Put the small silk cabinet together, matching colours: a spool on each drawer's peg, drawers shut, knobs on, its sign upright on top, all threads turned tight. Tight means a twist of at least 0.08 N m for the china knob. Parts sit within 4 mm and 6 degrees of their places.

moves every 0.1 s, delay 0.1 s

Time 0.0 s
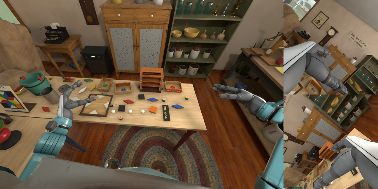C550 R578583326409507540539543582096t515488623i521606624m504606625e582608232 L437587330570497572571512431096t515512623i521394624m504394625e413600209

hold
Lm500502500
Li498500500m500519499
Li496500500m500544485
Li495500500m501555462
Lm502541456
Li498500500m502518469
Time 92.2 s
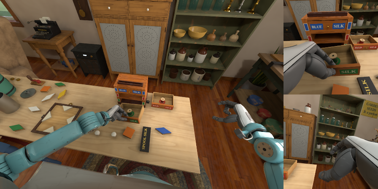C550 R591612320466574557548462579041t515508624i515585625m506543574e588604203 L477637325561579501512491401000t508463623i516445626m507455562e392595256

L502502503497494507500
L504502504495491510500e520512510
L505502504494488511500e525514513
L504500503493487511500
L503498502493487510500
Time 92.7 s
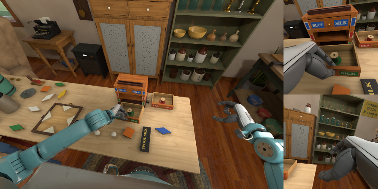C550 R591612320466574557548462579041t515508624i515585625m506543574e588604203 L478638327549587502528487405000t506463623i516447626m507455562e402601260

L502497505495490508500
L502498508497494505500
L501499506
hold
L500499500500500500500
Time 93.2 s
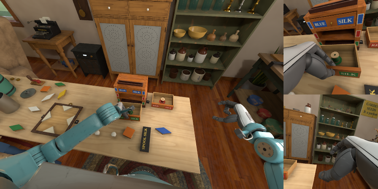C550 R591611320466574557548462579041t515508624i515585625m506543574e588604203 L478638329540592502541484410000t505463623i516447626m507455562e410603264

hold
hold
L502500505497493500500
L503501509494487500500
L503500511495490500500
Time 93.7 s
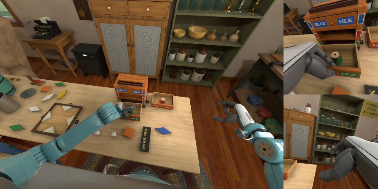C550 R591611320466574557548462579041t515508624i515585625m506543574e588604203 L479638331540592502547481414000t505463623i516447626m507455562e414604266

L502500509
L501497506
L501495503
L502493502
L503494501
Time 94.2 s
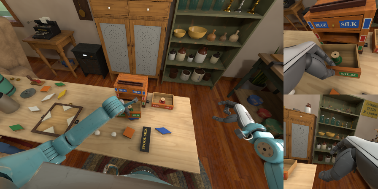C550 R591611320466574557548462579041t515508624i515585625m506543574e588604203 L480637334540592501552478417000t505463623i516447626m507455562e417604269

L503499501504499500500
L504505501508500500500
L504510500511501500500
L503513500513502500500
L500510501510505500500
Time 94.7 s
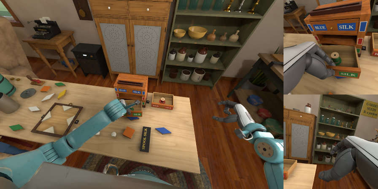C550 R591611320466574557548462579041t515508624i515585625m506543574e588604203 L481639335539591512552488415000t505463623i516447626m507455562e416606265

L497507502506508500500
L495505503504510499500e482492501
L495505504504511499500e481491502
L493504507504513499500e478488505
L491504509503515499500e478486507
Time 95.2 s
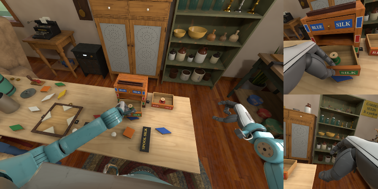C550 R591611320466574557548462579041t515508624i515585625m506543574e588604203 L480642337543589515537497407000t506464623i516447626m507455562e407602264

L493502508501510500500
L497500505
L500499502500500500500
hold
hold
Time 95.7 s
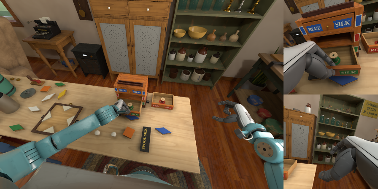C550 R591612320466574557548462579041t515508624i515585625m506543574e588604203 L477643339544589511526499404000t506464624i516447626m507455562e404599266

hold
L501500507501495500500
L501500513502490499500
L502500516507492498500
L502501515513496498500
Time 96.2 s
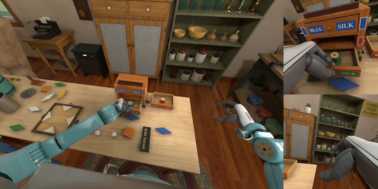C550 R591612320466574557548462579041t515508624i515585625m506543574e588604203 L478643344544588519535502406000t506464623i516447626m507455562e408602266

L502501515516498498500
L502500513515499497500
L502500508510500498500
hold
hold
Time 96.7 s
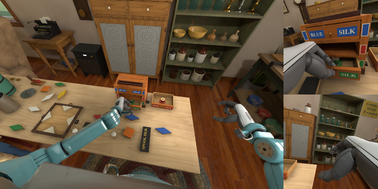C550 R591612320466574557548462579041t515508624i515585625m506543574e588604203 L479643350546581536537519409000t505464623i516447626m507455562e411605262

hold
Lt503494499i501507498
L500500501t500501500i500501500
Li500499500
L500498501t500502500i500499500
L499490498501501501500t501502500i500498500
L498483494503502504500t501502500i500498500e491496501
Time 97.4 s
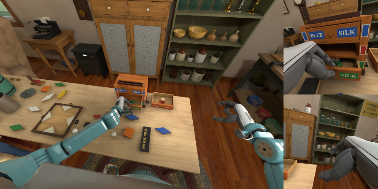C550 R591612320466574557548462579041t515508624i515585625m506543574e588604203 L479642350546581537537520409002t505467624i516444626m507455562e411604262

L496489490509504511500t505507500i499491499m500501504e490498495
L494500488514506517500t507504501e493500489
L493507486518508521500t507502501m500501508e494501484
L493509486519509522500t505500500m500500504
L494510487518509521500
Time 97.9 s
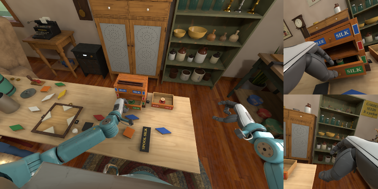C550 R591612320466574557548462579041t515508624i515585625m506543574e588604203 L475641345527580553515551415010t513471624i515435625m507457569e407604257

L495511489516508519500t502500500m500500502
L497515493513506516500
L499517499511505512500
L502516507508504508500m499500502
L503511514505503506500m499500502
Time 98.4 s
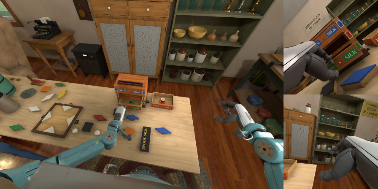C550 R591612320466574557548462579041t515508624i515585625m506543574e588604203 L473648343513572568491570429010t514471624i515435625m507457571e409605254

L504506521m500500502
L505502523m500500502
L503499521
L502499515
L501500510e503499510
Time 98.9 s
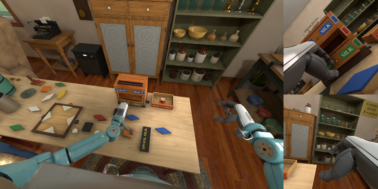C550 R591612320466574557548462579041t515508624i515585625m506543574e588604203 L475649353512571570488571430010t514471624i515436625m506457574e414606260

L501500508
L501500505
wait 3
Li499499501
hold
L499501501
hold
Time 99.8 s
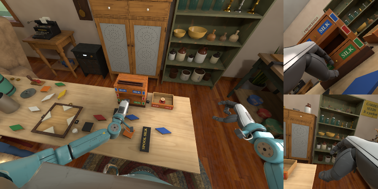C550 R591611320466574557548462579041t515508624i515585625m506543574e588604203 L476649355512571570488571430010t514471624i515437626m506457574e414606263

hold
hold
L498495490t501504500i500492500
L495489479499502500500t501510500i500485500
L491484471496509498500t501511500
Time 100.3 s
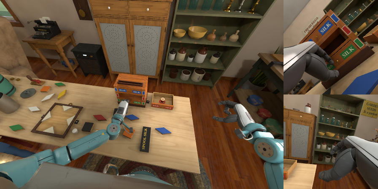C550 R591612320465574557548462579041t515508624i515585625m506543574e588604203 L474647351513571569487570430017t515475624i515430626m506457574e411605259

L490483470493517495500t500508500i500493500
L498486475488522493500i500499500
L511491483485522491500e469474516
L534496493484514489500e497488527
L554502499483505490500e523504531
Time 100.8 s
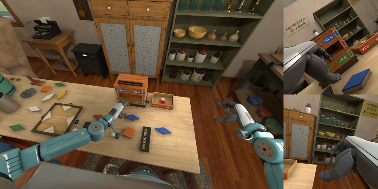C550 R591611320466574557548462579041t515508624i515585625m506543574e588604203 L479642340542579544473557423028t515483624i515424626m506457574e395595263

L565506502484498491500e542515530
L566507505486495492500e550518526
L565506509486493492500e556515524
L562504514484493492500
L552499523483495490500
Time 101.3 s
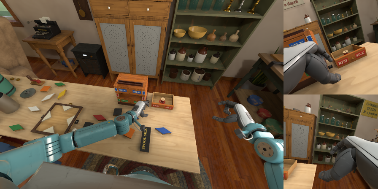C550 R591611320466574557548462579041t515508624i515585625m506543574e588604203 L514645343552582525488537408028t515483624i515424626m506457574e421602277

L538494531483496489500
L519492531486498491500
L505492525490500493500
L499494515495500496500
hold
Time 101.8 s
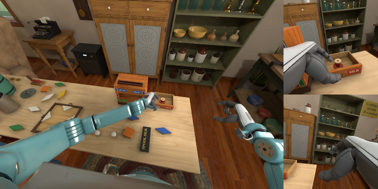C550 R591611320466574557548462579041t515508624i515585625m506543574e588604203 L525641355563577510494517402028t515483624i515424626m506457574e432596289

hold
L500501499500500500500
Lt500496500i500504500
L503505500t500494500i500506500
L508510501i500506500
L512515501499500500500t500495500i500506500
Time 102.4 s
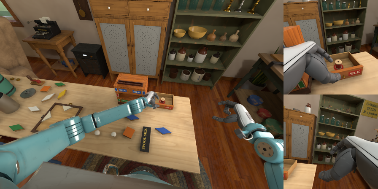C550 R591611320466574557548462579041t515508624i515585625m506543574e588604203 L525643355563577510495517402022t515479624i515428626m506457574e434596288

L514517501t500496500i500506500
L512516501t500496500i500506500
L510513501t500496500i500507500
L508510502t500496500i500507500
L507507501t500495500i501507500
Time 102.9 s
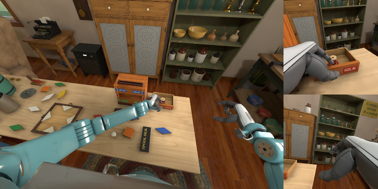C550 R591611320466574557548462579041t515508624i515585625m506543574e588604203 L532651356563577509494516401011t515473624i516437626m506457574e444597287

L504504500t500495500i501507500
Lt500495500i501507500
Lt500495500i500501499
Lt499499500i500504499
Lt500496498i501507497m500500499
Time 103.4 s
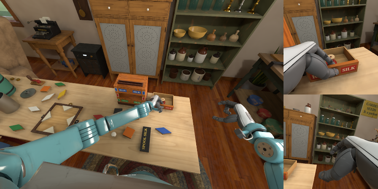C550 R591611320466574557548462579041t515508624i515585625m506543574e588604203 L533652356563577509495516401002t516467625i516444626m506457574e446597287

Lt501493497i502512496m500500497
Lt501491497i502512496
Li501510497m500500497
Lt500490497m500500497
Lt500494498i501505498m500500497
Lm500500497
